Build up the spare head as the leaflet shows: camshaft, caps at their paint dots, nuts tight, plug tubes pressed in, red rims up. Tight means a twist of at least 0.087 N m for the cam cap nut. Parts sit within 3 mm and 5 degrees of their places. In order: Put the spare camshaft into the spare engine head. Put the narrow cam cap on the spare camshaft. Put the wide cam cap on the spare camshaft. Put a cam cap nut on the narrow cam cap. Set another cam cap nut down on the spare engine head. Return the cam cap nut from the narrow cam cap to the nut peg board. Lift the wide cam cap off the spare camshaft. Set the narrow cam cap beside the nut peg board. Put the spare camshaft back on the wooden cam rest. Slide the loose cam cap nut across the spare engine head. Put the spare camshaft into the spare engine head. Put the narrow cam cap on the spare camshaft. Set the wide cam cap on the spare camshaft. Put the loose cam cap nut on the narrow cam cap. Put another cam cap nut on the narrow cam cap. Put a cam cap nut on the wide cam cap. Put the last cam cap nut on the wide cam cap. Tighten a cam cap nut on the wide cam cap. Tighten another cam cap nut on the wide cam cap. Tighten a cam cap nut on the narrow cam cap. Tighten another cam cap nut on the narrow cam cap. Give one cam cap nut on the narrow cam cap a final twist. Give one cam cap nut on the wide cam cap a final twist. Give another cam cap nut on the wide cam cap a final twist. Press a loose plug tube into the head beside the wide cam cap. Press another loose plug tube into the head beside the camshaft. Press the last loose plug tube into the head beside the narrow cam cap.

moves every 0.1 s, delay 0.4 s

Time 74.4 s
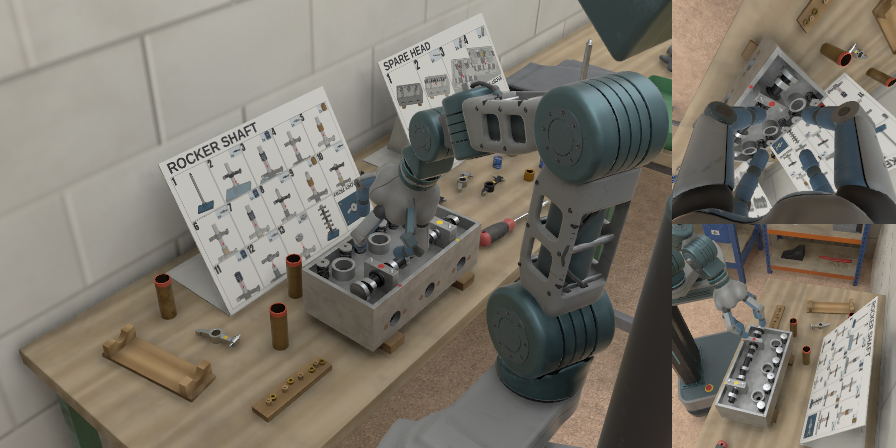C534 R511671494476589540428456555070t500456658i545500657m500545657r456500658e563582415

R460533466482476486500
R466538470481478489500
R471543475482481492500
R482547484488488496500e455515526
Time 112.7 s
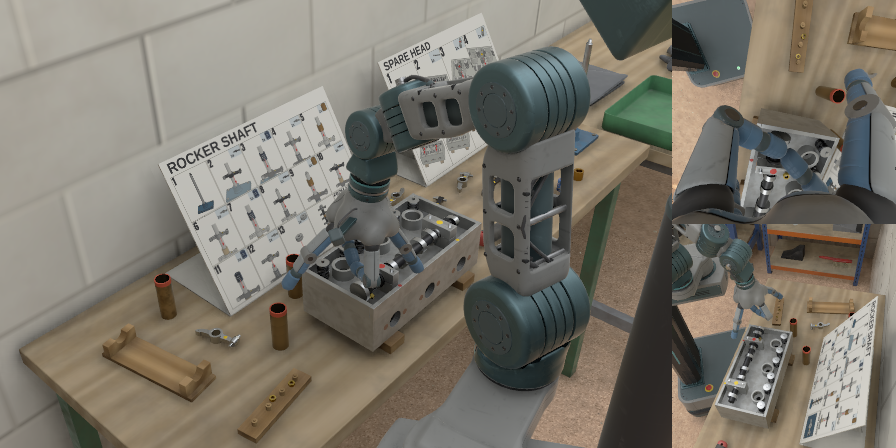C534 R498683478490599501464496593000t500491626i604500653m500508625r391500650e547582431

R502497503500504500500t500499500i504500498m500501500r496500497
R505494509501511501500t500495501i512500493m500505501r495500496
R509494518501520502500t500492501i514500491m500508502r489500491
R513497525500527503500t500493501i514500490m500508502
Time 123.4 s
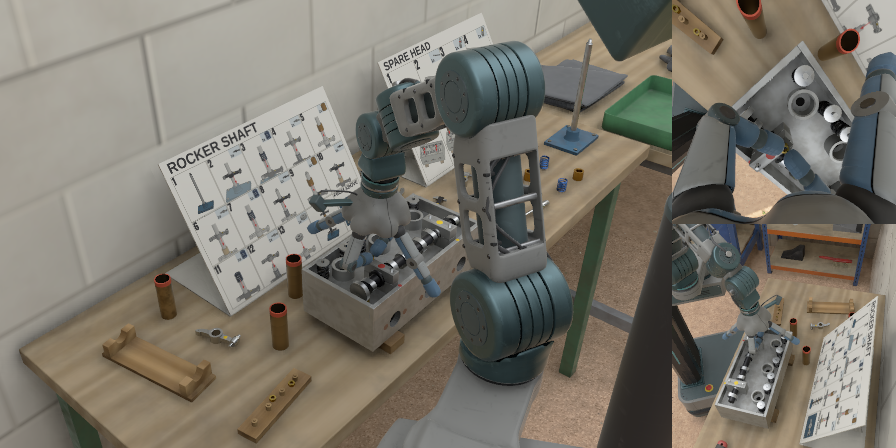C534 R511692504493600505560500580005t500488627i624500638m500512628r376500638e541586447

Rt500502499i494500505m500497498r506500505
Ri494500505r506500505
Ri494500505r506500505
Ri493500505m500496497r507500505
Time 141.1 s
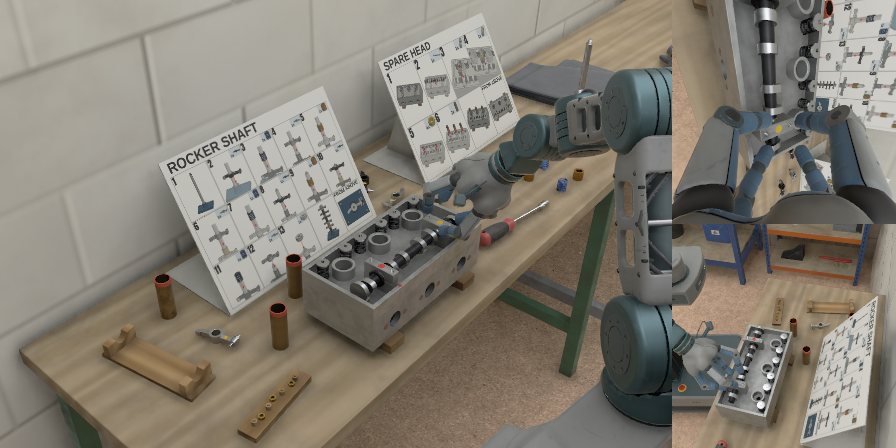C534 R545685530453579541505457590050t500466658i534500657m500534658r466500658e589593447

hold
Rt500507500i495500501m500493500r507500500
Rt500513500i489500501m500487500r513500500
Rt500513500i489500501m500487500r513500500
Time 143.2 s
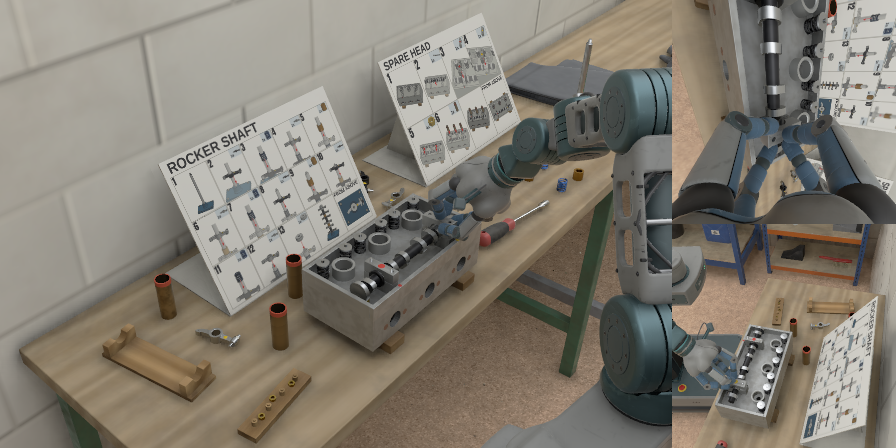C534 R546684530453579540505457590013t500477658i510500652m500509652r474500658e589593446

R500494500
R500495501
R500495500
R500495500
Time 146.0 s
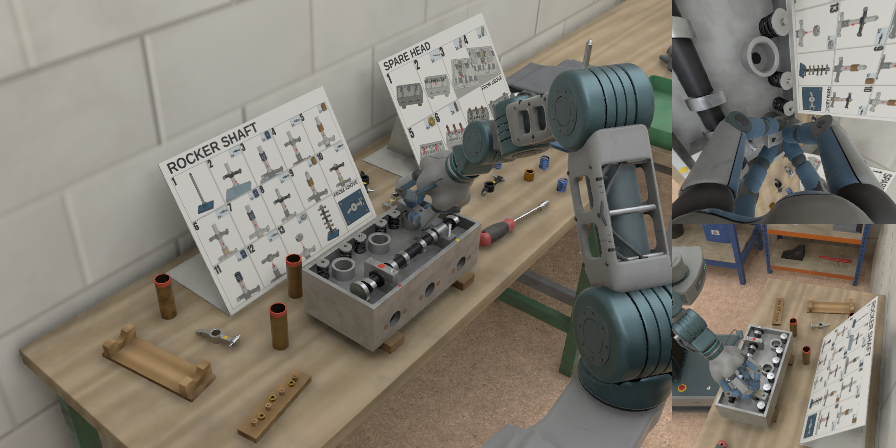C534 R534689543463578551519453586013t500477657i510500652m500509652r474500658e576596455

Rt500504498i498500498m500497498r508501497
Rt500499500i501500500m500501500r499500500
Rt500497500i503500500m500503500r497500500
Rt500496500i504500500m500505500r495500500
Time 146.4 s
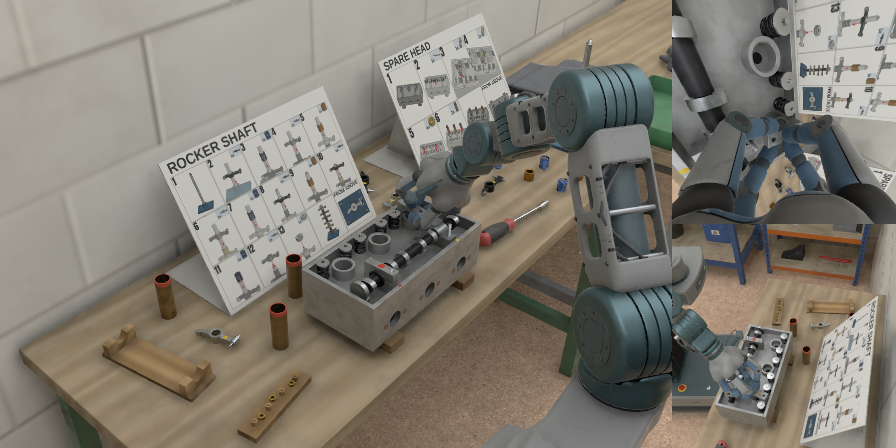C534 R534689543463578551519453586013t500477657i510500652m500509652r475500658e576596455

Rt500490500i515500503m500516503r491500499
Rt500489499i516500504m500517504r492500498
Rt500494500i515500504m500515504r497500499
Rt500499500i509500503m500509503r501500500
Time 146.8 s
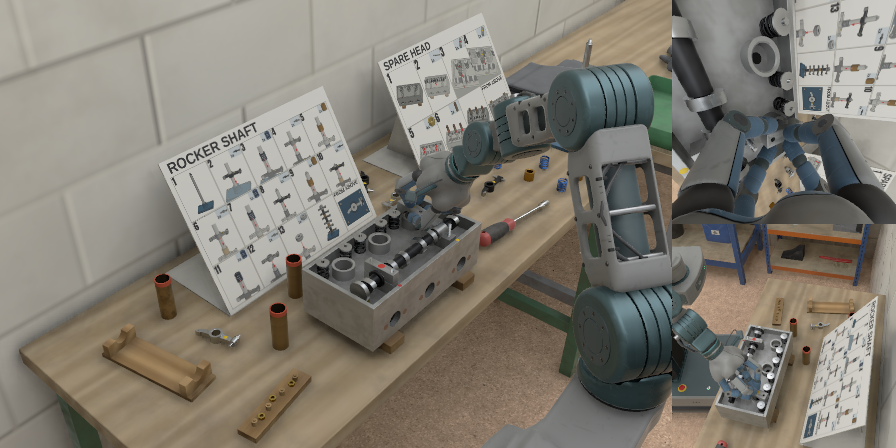C534 R534689543463578551519453586020t500474658i513500652m500513652r471500659e576596455

Rt500502500i506500501m500505501
Rt500502500i503500501m500503501r502500500
hold
hold
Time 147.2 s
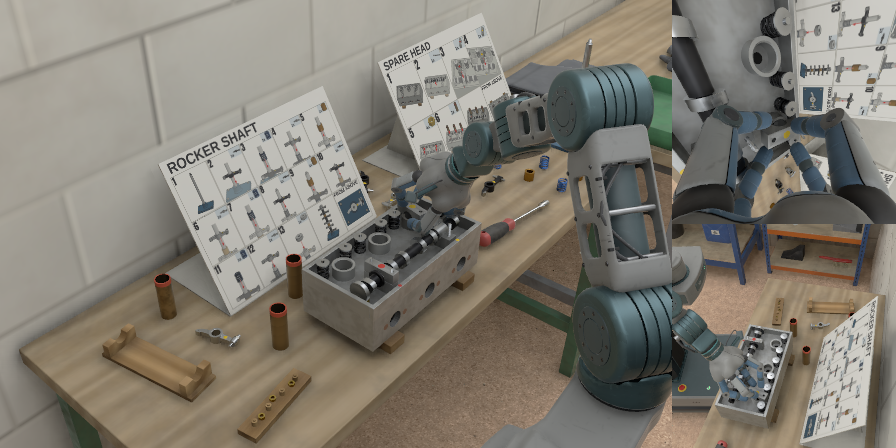C534 R534689544463578551519453586045t500465657i529500656m500529656r464500657e576596455

R500489500m500501500
R499477498t500501500m500499500r501500500
R496469488499499500500t500505499i493500498m500493498r507500498
R491469476499497500500t500503500i497500500m500497500r504500500e506486472
R486477463499496500500t500506498i491500497m500491497r509500497
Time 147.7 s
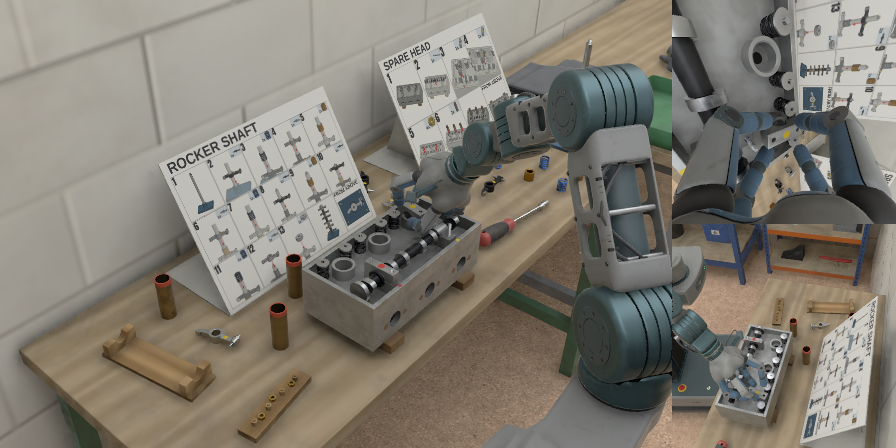C534 R534687544463578551519453586047t500467657i533500657m500532657r466500658e576595454

R483486454499495501500t500499501i501500501m500501501r499500501
R481493451498494501500t500499501r499500501
R481497450498494500500
R481501449498494501500
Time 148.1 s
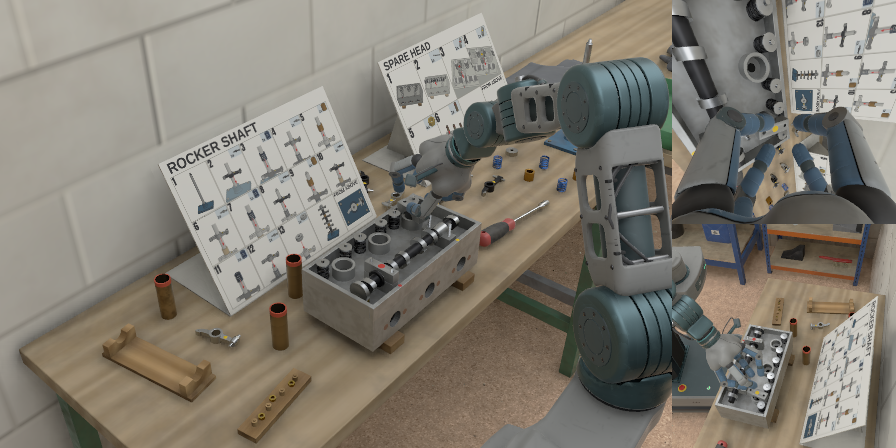C534 R532676537462578550517453587039t500470657i529500657m500529657r471500657e578589443

R481504451498494501500
R484507457499495501500
R487510465499496500500
R492513480
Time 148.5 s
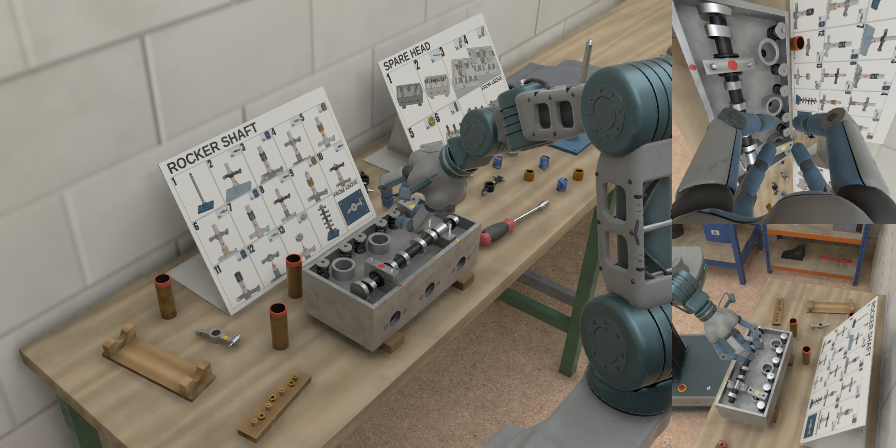C534 R524673515457578545510455589040t500470658i529500657m500529657r471500658e580584430

R497515494499499500500
R500511499
R500503500
hold
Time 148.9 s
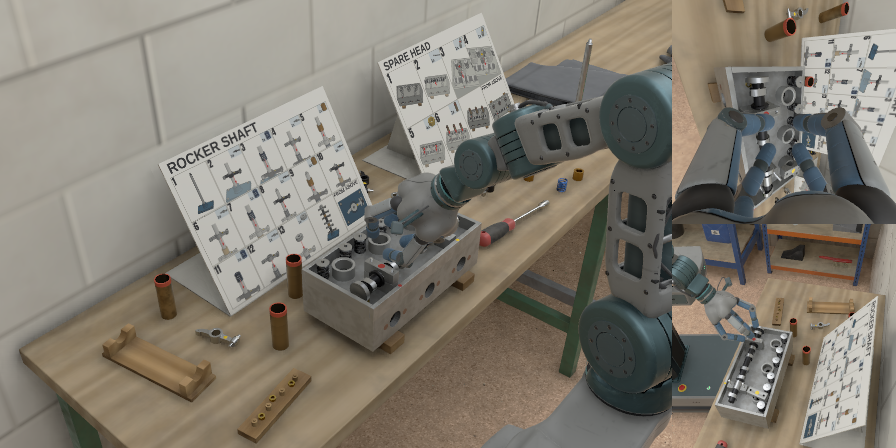C534 R518677498454578542505456589040t500470658i530500657m500529657r471500658e581583424

hold
R500506501
R500512500
R500514500
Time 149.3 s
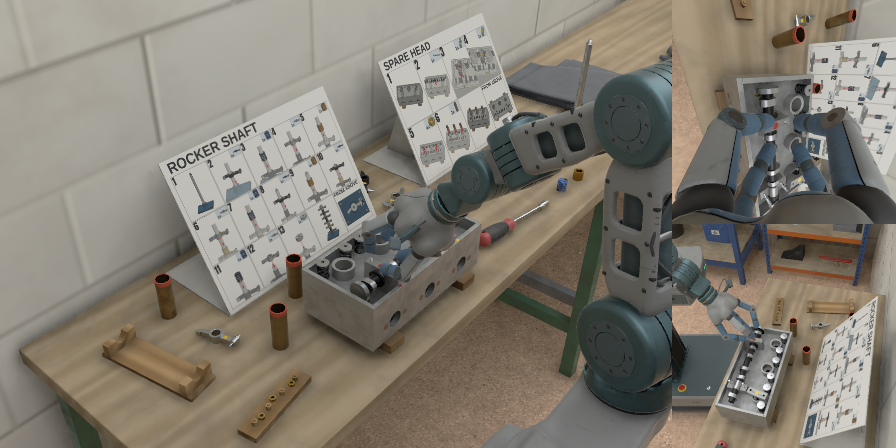C534 R518680497454579541505456590040t500470658i530500657m500529657r471500658e580583425

R500512500
R500511499
R500509500
R500506500
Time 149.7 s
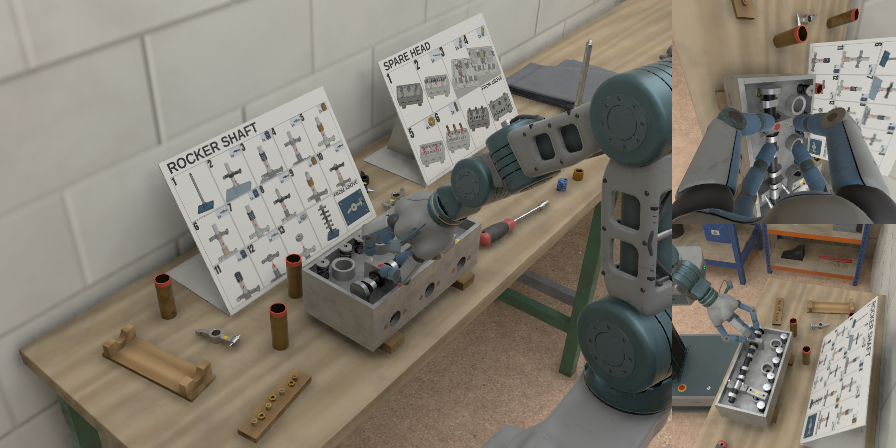C534 R518683497454579541505456590040t500470658i530500657m500529657r471500658e579584428

hold
hold
Rt500507500i494500500m500494500r506500500
Rt500513500i488500500m500488500r513500500
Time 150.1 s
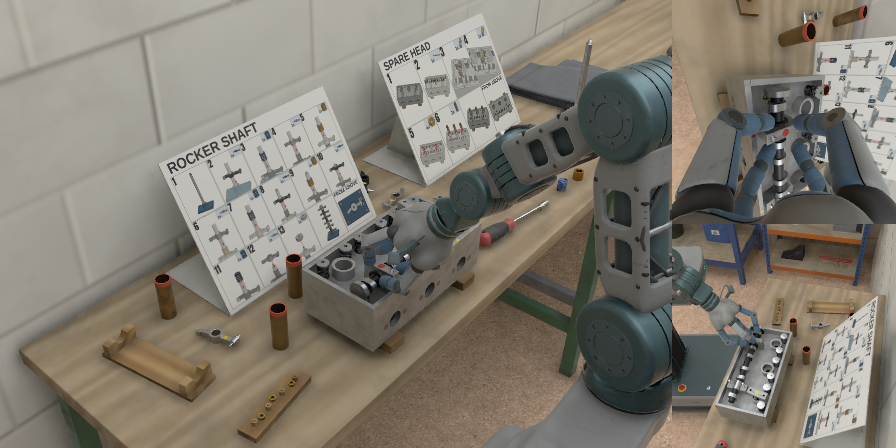C534 R518688497454579541505457590040t500470658i530500657m500529657r471500658e577584430

Rt500513500i488500500m500488500
Rt500512500i488500500m500488500r513500500
Rt500504497i497500498m500497498r507500496
Rt500510493i491500493m500491493r516500490
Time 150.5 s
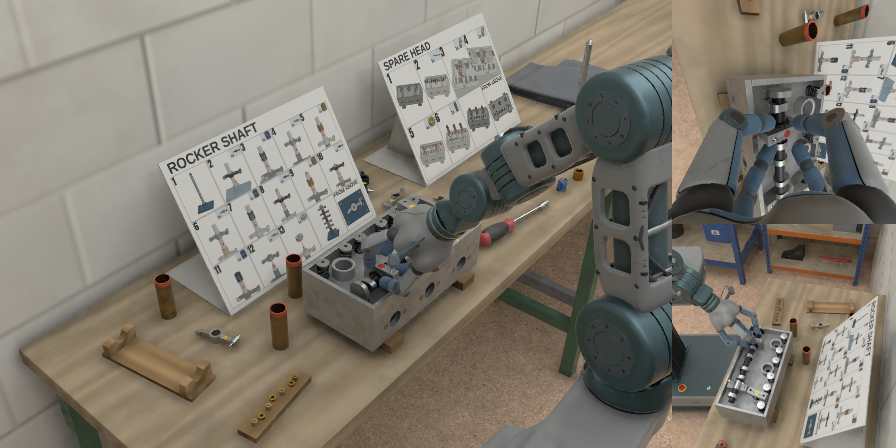C534 R518688497454579541505456590030t500476658i525500658m500525658r475500658e577584430

R499500501t500516489i484500488m500484488r524500484
Ri484500489m500484489r525500485
Ri489500493m500488493
Rm500490494
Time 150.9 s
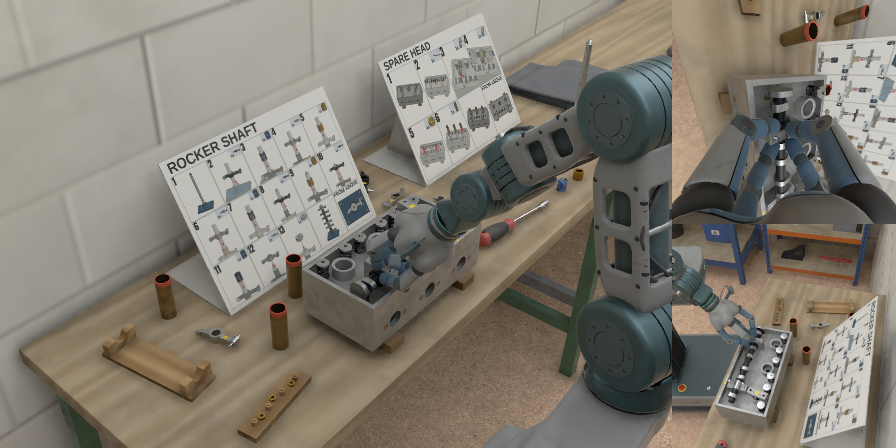C534 R518688497454579541505457590016t500480658i515500655m500514656r478500659e577584430

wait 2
R500499500
R500497500
R500495500
R500494500
R500494500
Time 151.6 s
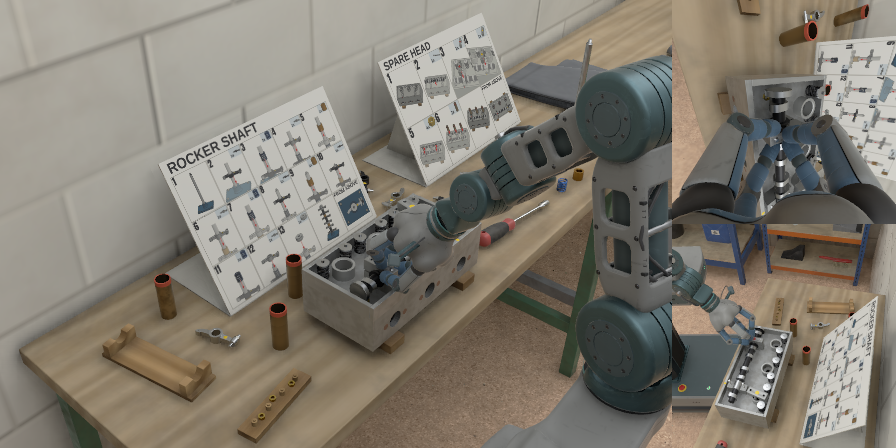C534 R518688497454579541505456590009t500481657i510500651m500509652r479500657e577584430

R500494500
R500494500
R500494500
R500495500
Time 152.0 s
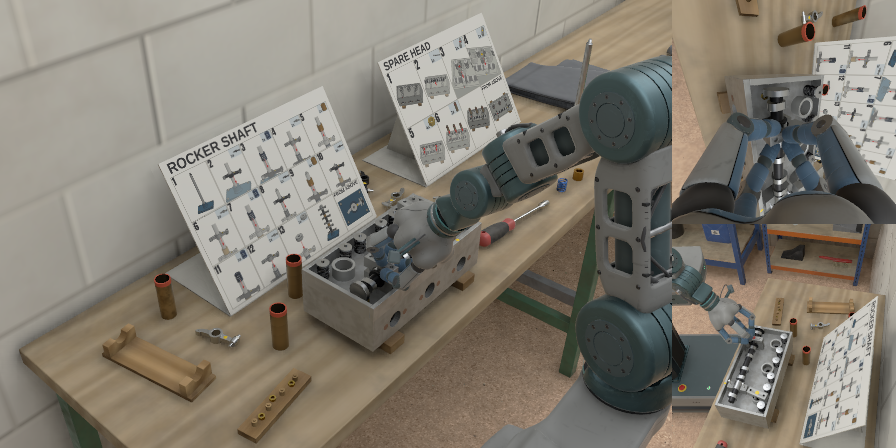C534 R518685497454579541505456590009t500481657i510500651m500509652r479500657e578584429

R500495500
R499495500
R500494500
R500494500
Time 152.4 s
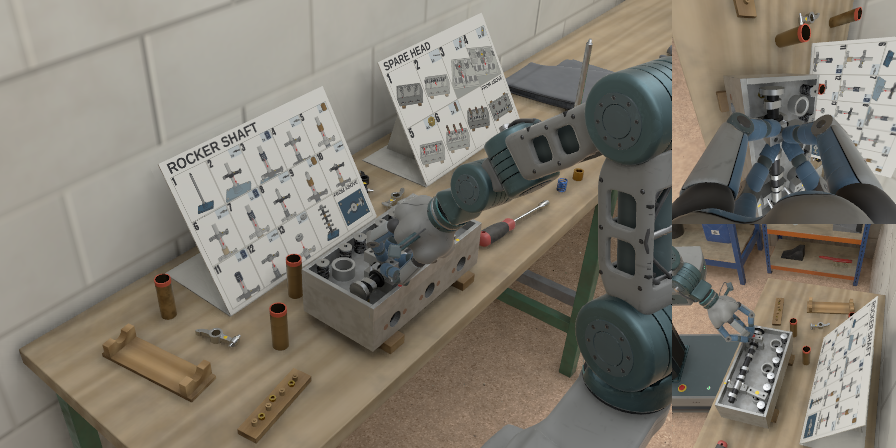C534 R518683497454579541505456590009t500481657i510500651m500509652r479500657e579583427

R500495500
R500496500
hold
R500499500
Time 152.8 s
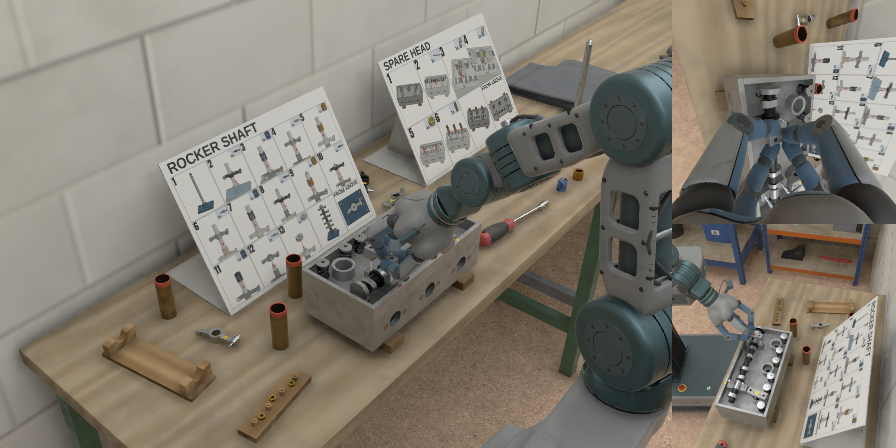C534 R518680497454579541505456590009t500481657i510500651m500509652r479500657e580583425

hold
Rt500514493r525501486
R497498497
R493494491
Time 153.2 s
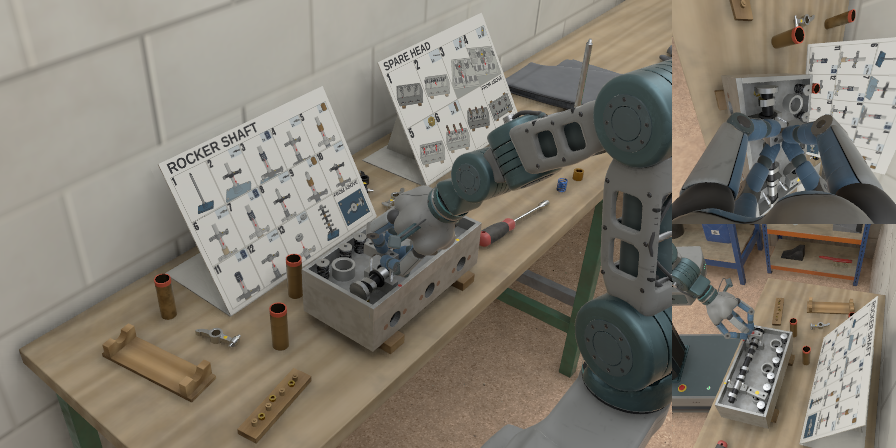C534 R518679497454579541505456590009t500481657i510500651m500509652r479500657e580583425

R485495481
R475501469501500499500r525501485
R468509463r525501485e494501495
R466514461501500499500r525501485e489503498
R470521462501500499500r525501486e480505500
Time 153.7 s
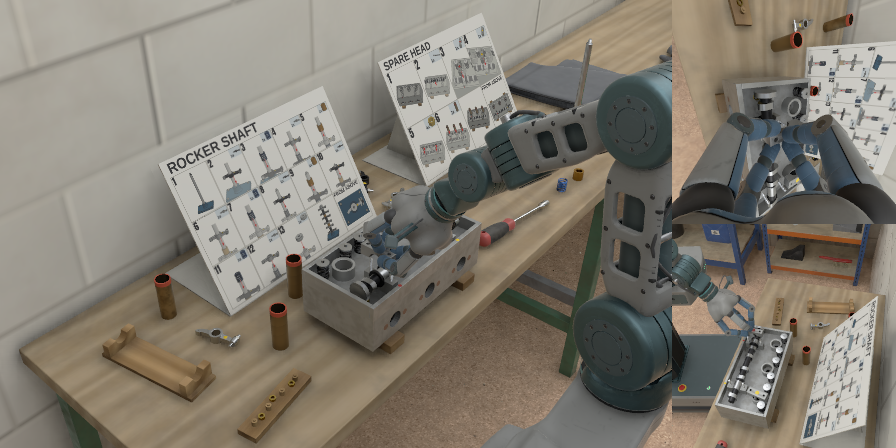C534 R515678493454579541505456590010t500481657i510500651m500509652r479500657e581582422

R472530466501499499500r525501486e470508504
R477541474r525501486e461511508
R485547482r525501485
R493547490r525502485
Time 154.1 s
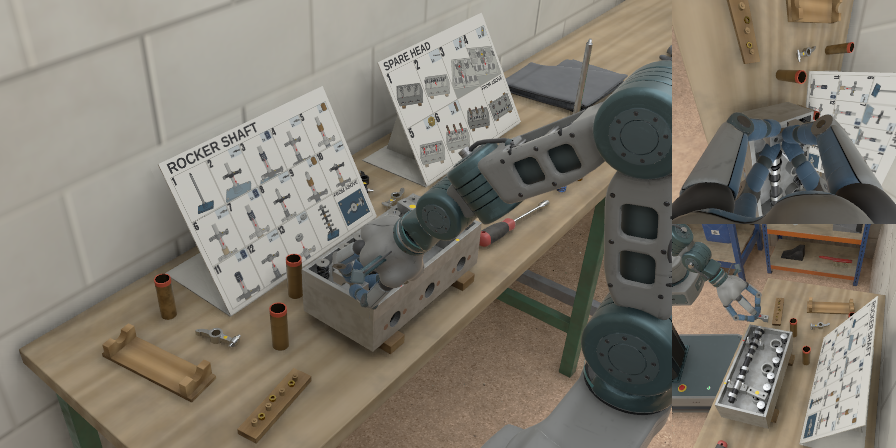C534 R502684477455579542504455589010t500481657i510500651m500509652r479500657e575583421

R497544496r525502485
R500535499r525502485
R501525500r525502485
R501515500r525502485
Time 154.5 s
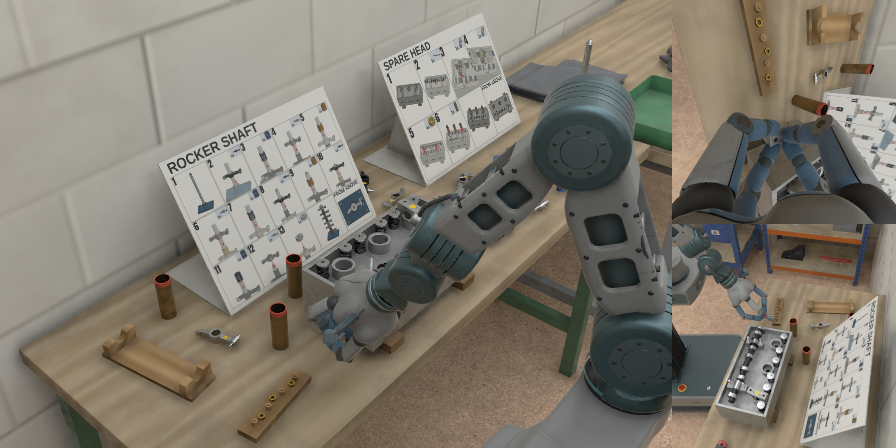C534 R495703469455579542503454589010t500481657i510500651m500509652r479500657e557590425

Rr525502485
Rr525502485
Rr525502485
Rr525502485
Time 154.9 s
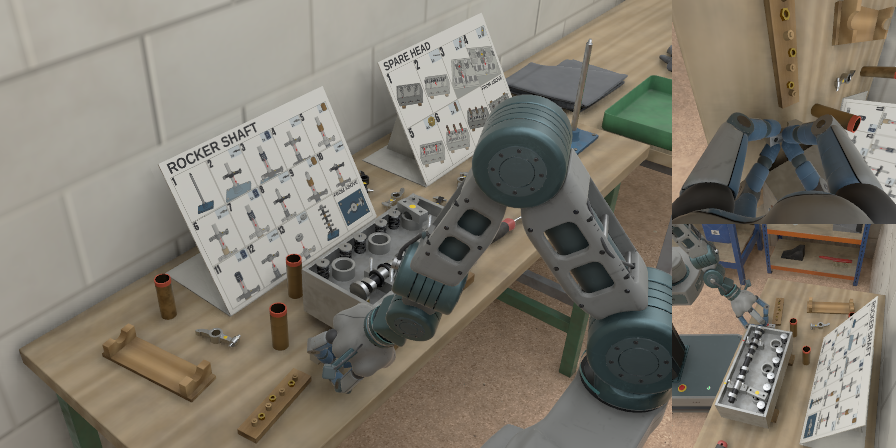C534 R495715468455579542503454589010t500481657i510500651m500509652r479500657e547596428

Rr525502485
R500501500r525502485
R500502500r525502485
R500504500501500500500r525502485
R500505500r525502485
R500505500r525502485
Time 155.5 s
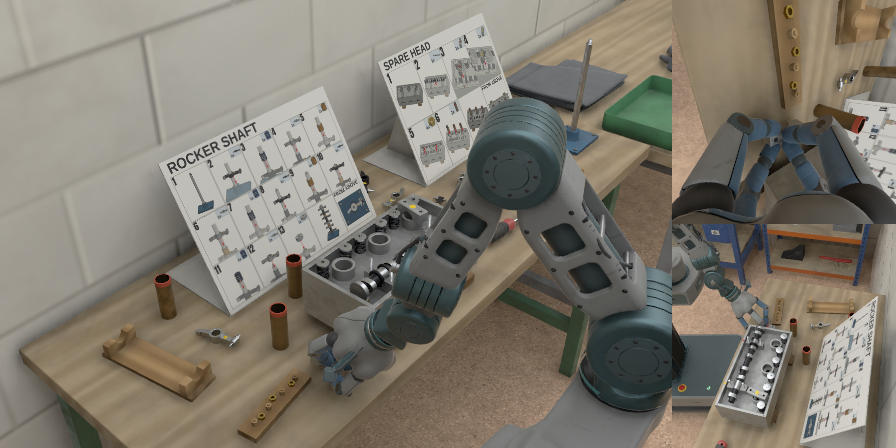C534 R495715468455579542503454589009t500481657i510500651m500509652r479500657e547596428

R500505500r525502485
R500505500r525502485
Rr525502485
Rt500513494r525502486
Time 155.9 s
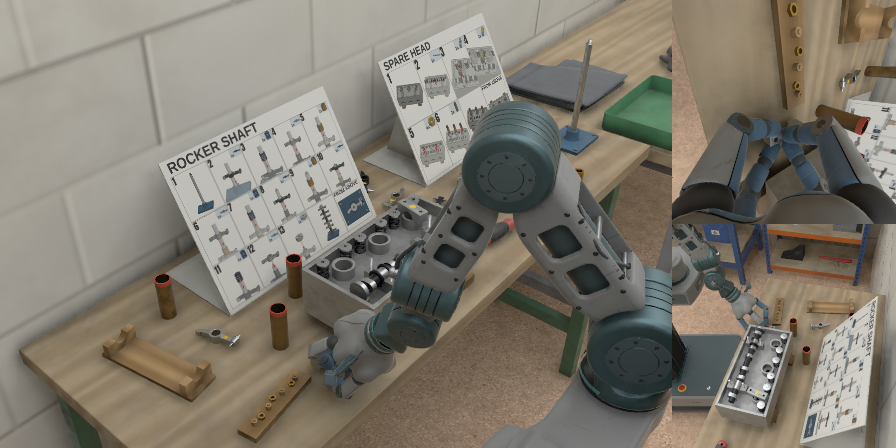C534 R495716468455579543503454589009t500481657i510500651m500509652r479500657e545598428

Rr525502486
Rr525502486
R500500500r525502486
Rr525502486
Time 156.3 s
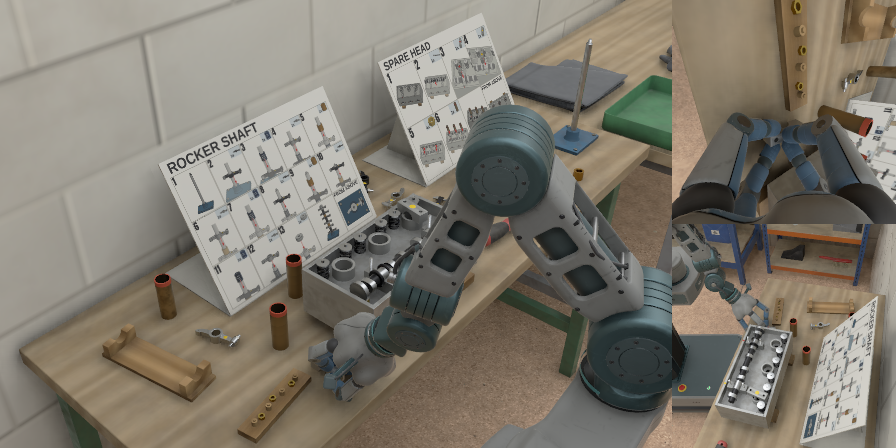C534 R495717469455578543503454589010t500481657i510500651m500509652r479500657e544598429

Rr525502485
Rr525502485
Rt500511495i491500495m500491495r522502488
Rt500505498i496500498m500496498r509501496
Rt500499500i501500500m500501500r499500500
Rt500497500i503500500m500503500r497500500
R500501500t500495500i504500500m500504500r496500500
Rt500492500i510500502m500510502r493500500
Rt500492500i512500504m500513504r493500500
Rt500492500i512500504m500512504r493500500
Rt500494501i508500503m500509503r494500500
Rt500495501i505500502
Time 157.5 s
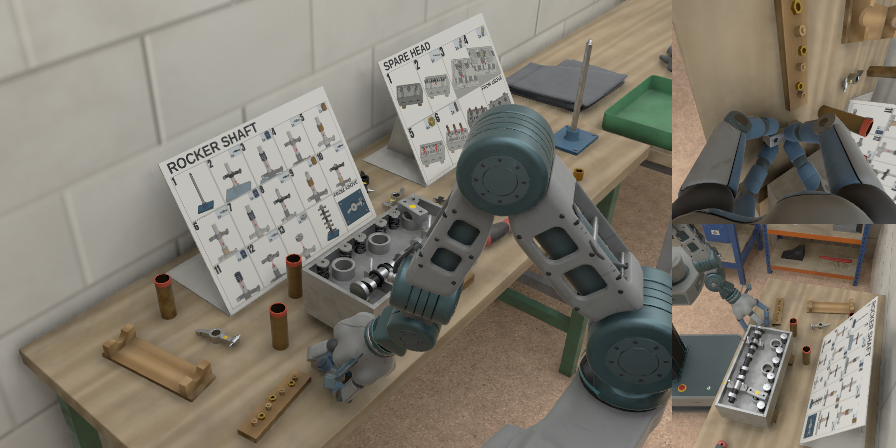C534 R495717469455578543503454589023t500475657i517500653m500517653r474500657e544598429

Ri501500501m500501501r499500500
Rt500502500i494500498m500494498r507500498
Rt500507497i486500494m500486494r515500495
R500500500t500510496i483500492m500483492r518500493
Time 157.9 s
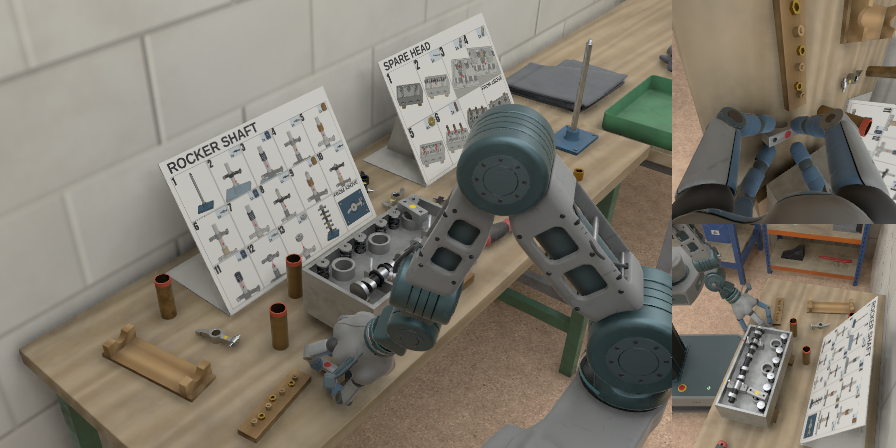C534 R495717469455578543503454589037t500471656i527500657m500527657r469500656e544598429

R500489500t500497502i507500502m500507502r496500502
R500475500i513500505m500513505r490500505
R501459501t500494504r488500505
R502447504499500499500t500494501i510500502m500510502r491500502
R507442511496500496500i507500501m500507501
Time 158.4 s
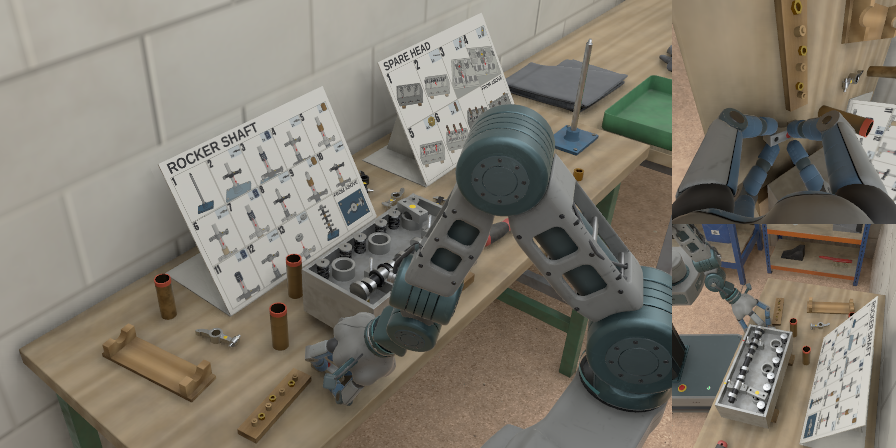C534 R495717469455579543503454589019t500476654i514500651m500514651r480500653e546597428

R513444520493500493500
R520450530490500491500
R526457537488501489500
R530468544487501486500
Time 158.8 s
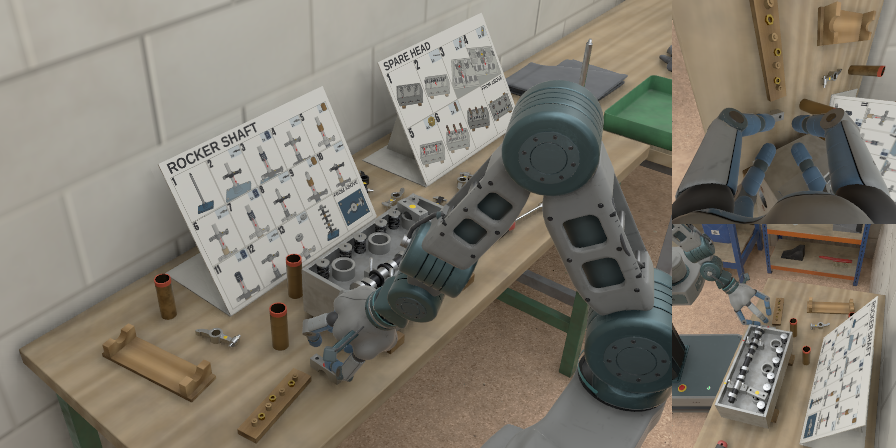C534 R497695470457580541502456590044t500468658i531500657m500531657r467500658e564586424

R533480549485500485500
R535492552484500484500
R536501553484501484500e477519551
R532512546486501485500
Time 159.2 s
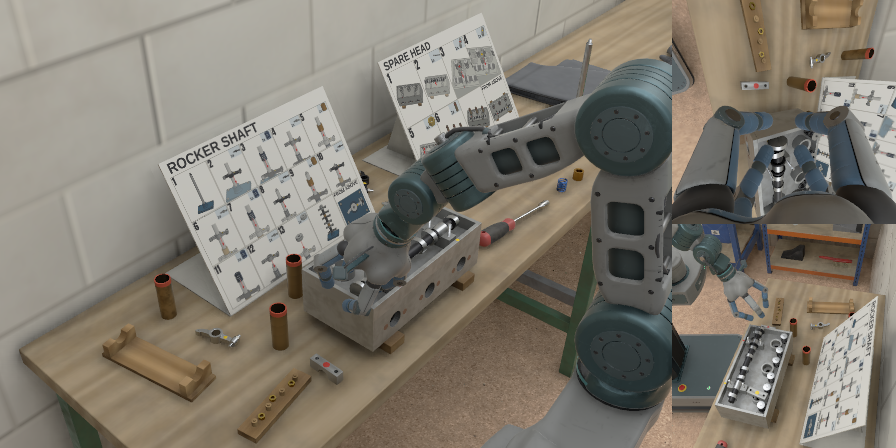C534 R507677485471592528497470595048t500467658i533500657m500533657r466500658e574583425

R527521538489501488500
R516524523493501492500
R506523509
R501515501
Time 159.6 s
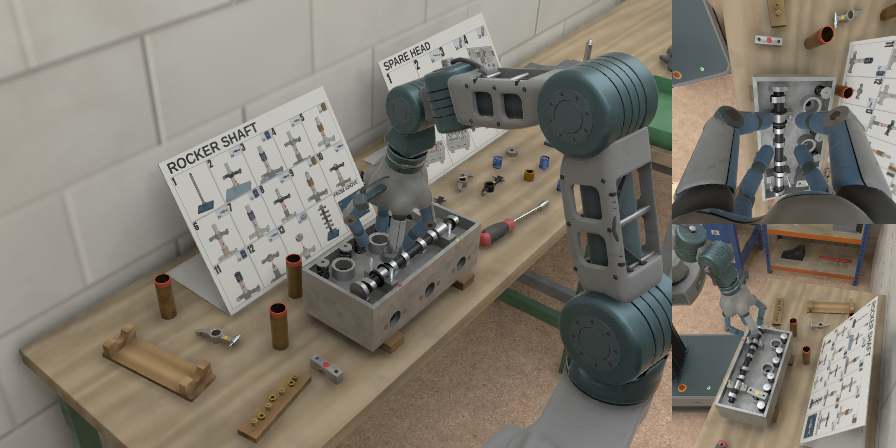C534 R520676503490599509493491599048t500467658i533500657m500533657r466500658e565590444

hold
hold
hold
hold
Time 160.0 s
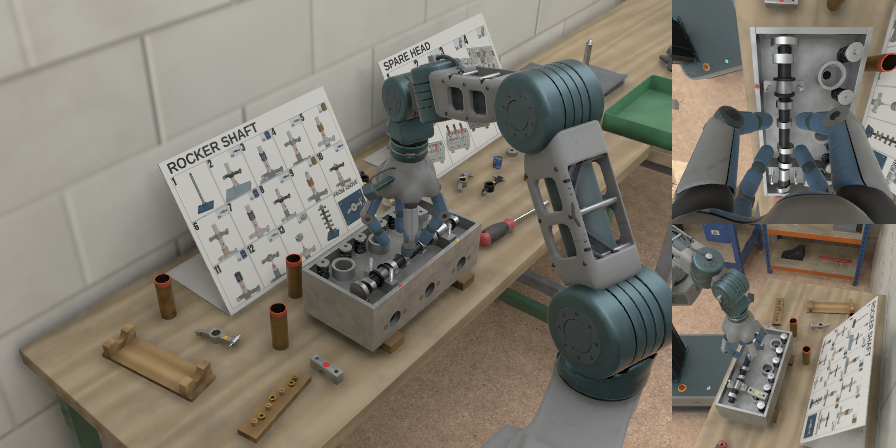C534 R526685511500600500493500600048t500467658i533500657m500533657r466500658e560595453

hold
hold
R501500501
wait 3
R499507500
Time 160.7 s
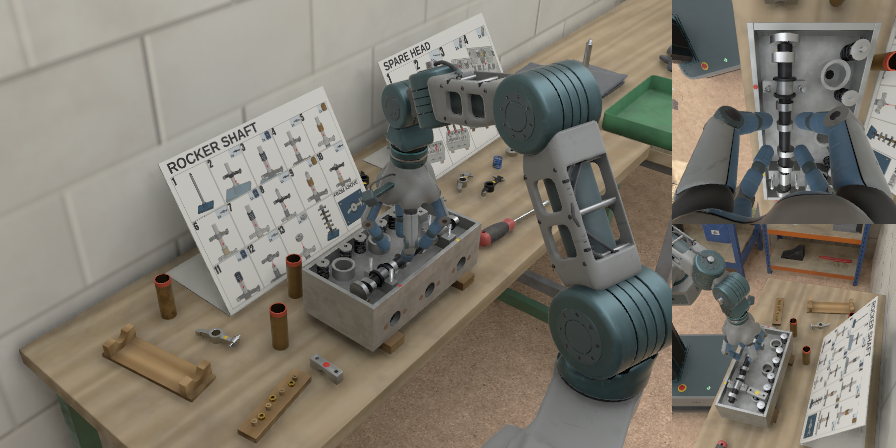C534 R526686512500600500493500600048t500467658i533500657m500533657r466500658e560595453

R499514500
R499516501
R500515501
R500513500
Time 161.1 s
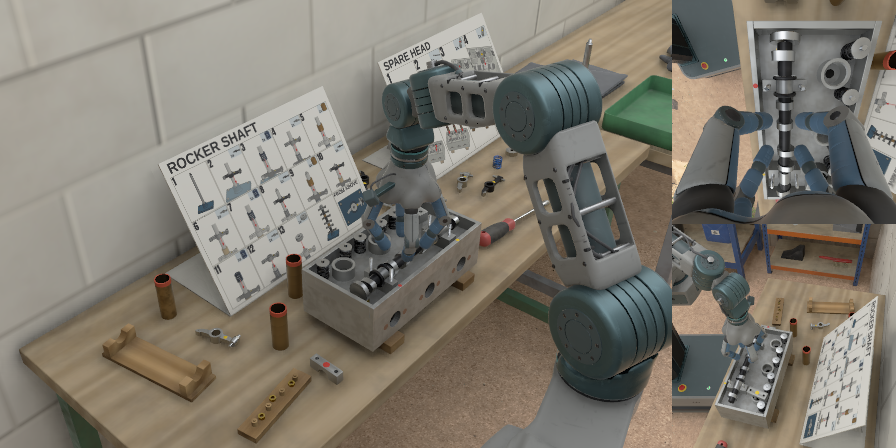C534 R526687512500600500493500600048t500467658i533500657m500533657r466500658e560595453

R500511499
R500506499
hold
hold
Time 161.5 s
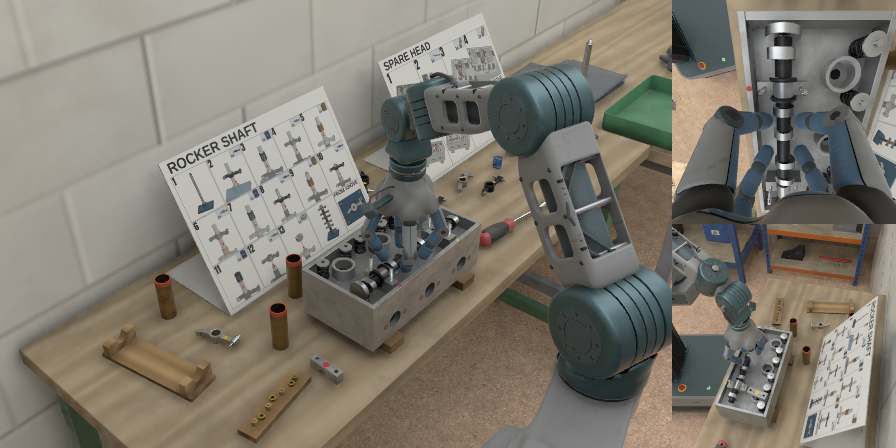C534 R526693512500600500493500600048t500467658i533500657m500533657r466500658e558597455

Rt500506500i494500500m500494500r507500500
Rt500512500i488500500m500488500r513500500
Rt500512500i488500500m500488500r513500500
Rt500513500i488500500m500488500r513500500
Rt500504498i494500497m500494497r506500497
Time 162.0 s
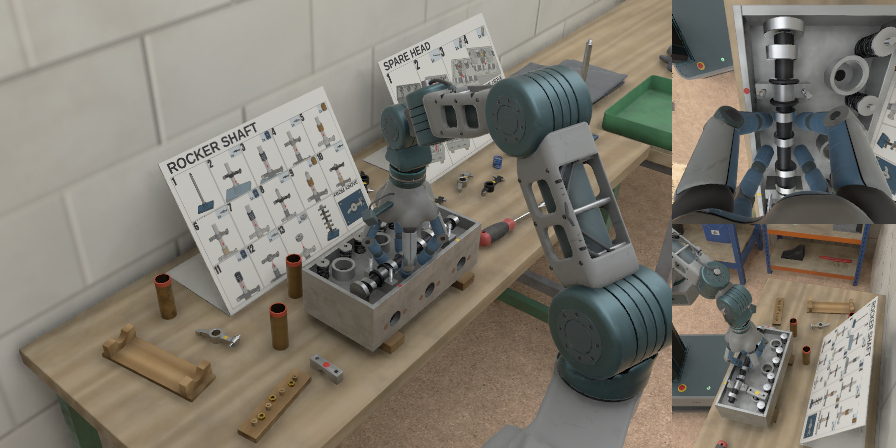C534 R526695512500600500493500600048t500467658i533500657m500533657r466500658e558597456

Rt500512492i481500489m500481489r519500489
Rt500520487i469500480m500469480r530500480
Rt500522487i466500478m500466478r533500478
Ri468500479m500468479
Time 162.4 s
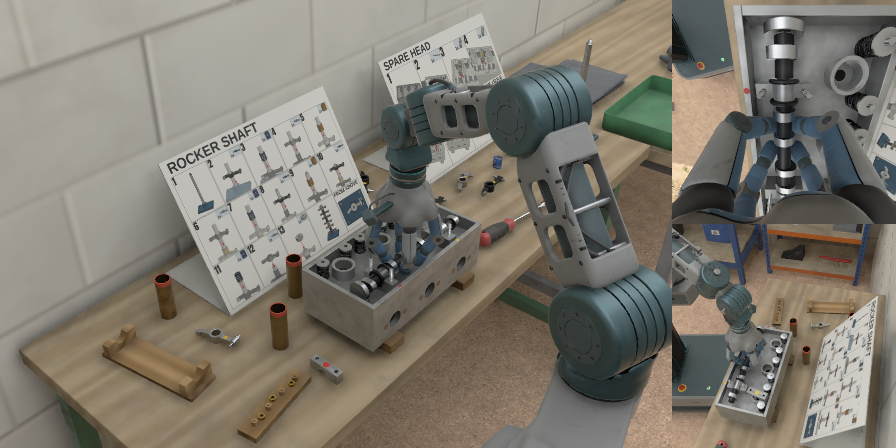C534 R526695512500600500493500600027t500478659i524500659m500524659r477500659e558597456

Rr531500480
Rt500520489i469500480
Rm500469480
hold
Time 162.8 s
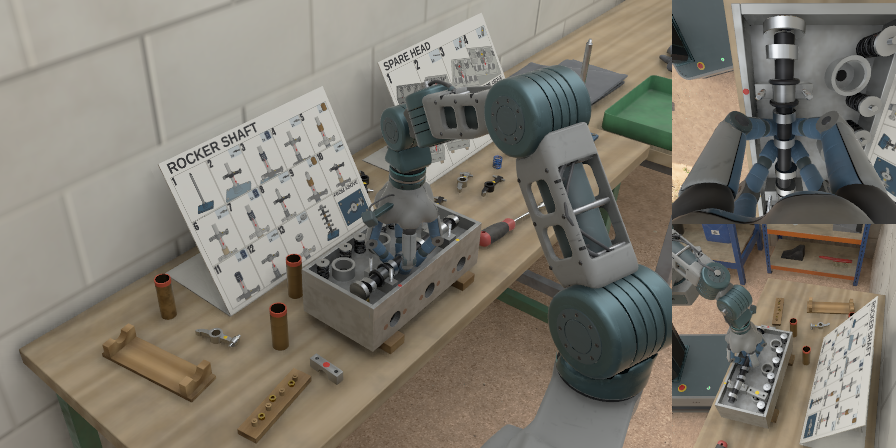C534 R526696512500600500493500600023t500479656i521500657m500522657r480500657e558598456

R500494500
R500483500
R500471500
R498462497500498500500
R493458490500495500500e505491486
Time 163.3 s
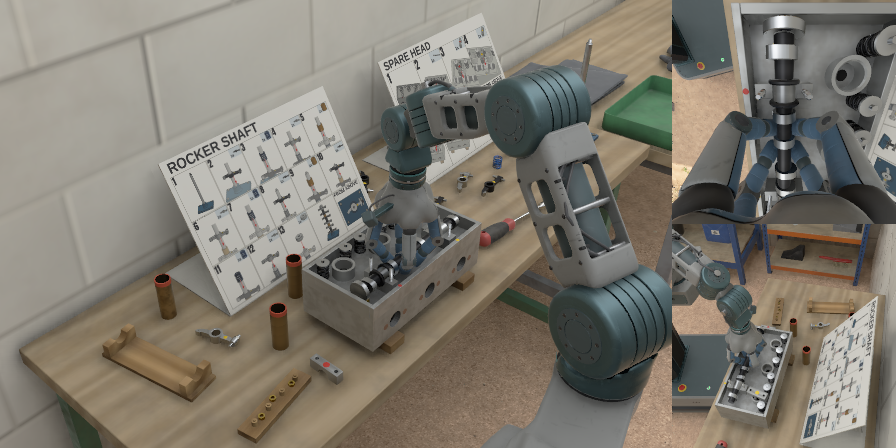C534 R526695512500600500493500600023t500479656i521500656m500521656r480500656e558598456

R484470478500489500500
R477486467500484500500
R472496463500481500500
R471496463500480501500
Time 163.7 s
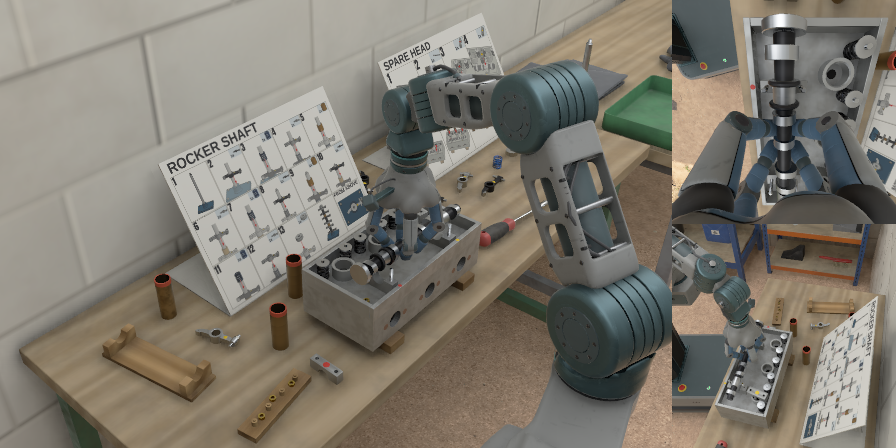C534 R525684511499600500492500600022t500480656i520500656m500521656r480500656e560594452

R472497465500480501500
R472498469500480501500
R470498473500480500500
R468498476500480500500
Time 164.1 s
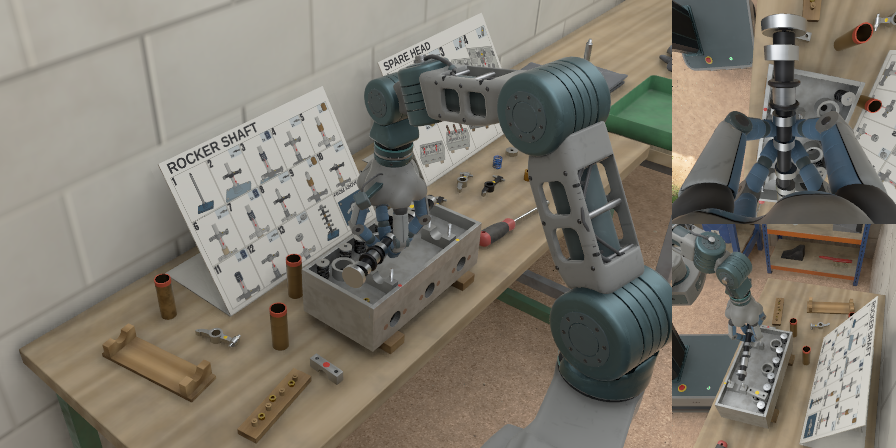C534 R515679498499600499468500595021t500480655i520500656m500521656r480500656e559590444

R468498479501481501500
R467498482501481501500
R467498485500481501500
R466499487500481501500
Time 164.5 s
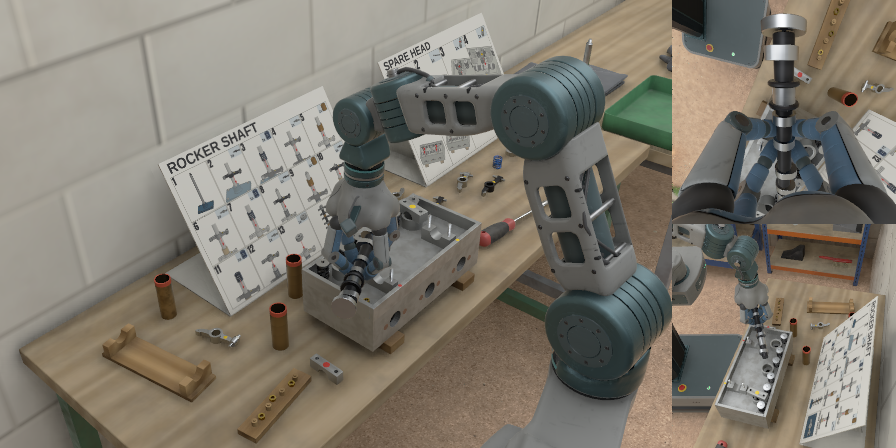C534 R503680484498600499442500581021t500480655i520500656m500521656r480500656e554589440

R465501490501481502500
R463501490501480502500e477511504
R461502492501480501500t500518491i471500482m500469480
R459504493501480501500
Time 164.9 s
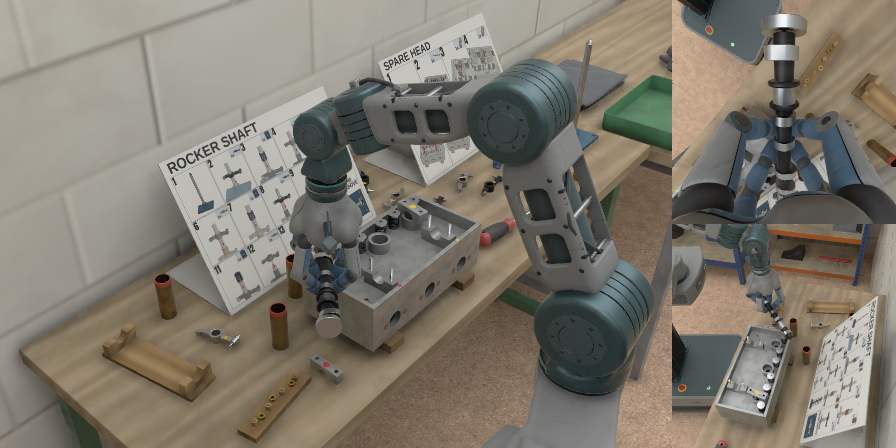C534 R489680477497600498421499561021t500480655i520500656m500521656r480500656e546590440

R456506496501481502500
R455508497501482502500
R455509499502483502500
R455510500502483502500
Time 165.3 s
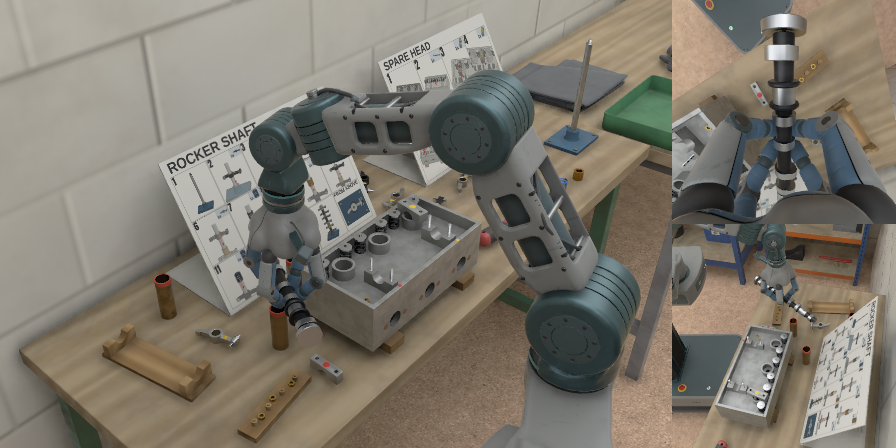C534 R473682473497600497407498535021t500480655i520500656m500520656r480500656e534596442

R455511502501484502500
R455512503501484502500
R456515504502485502500
R459518503502486502500
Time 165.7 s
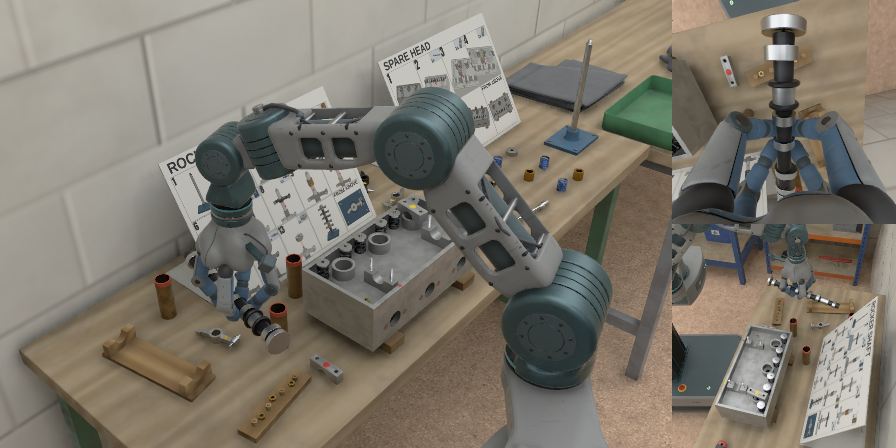C534 R453687471496600497400496509021t500481655i520500655m500520656r480500656e517603445

R468524502501490502500e472528504
R479528502501493502500
R491525501
R498517501
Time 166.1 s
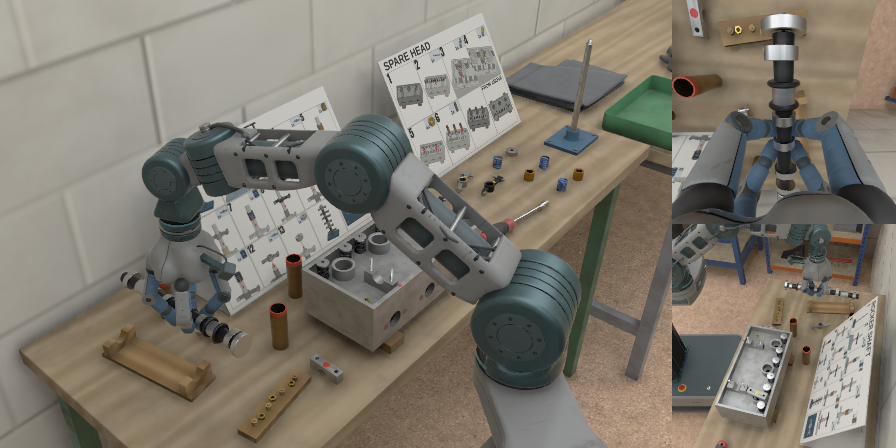C534 R434695472495600496401495485021t500481655i520500655m500520656r480500656e500614447

R501507500
hold
R501496500
hold
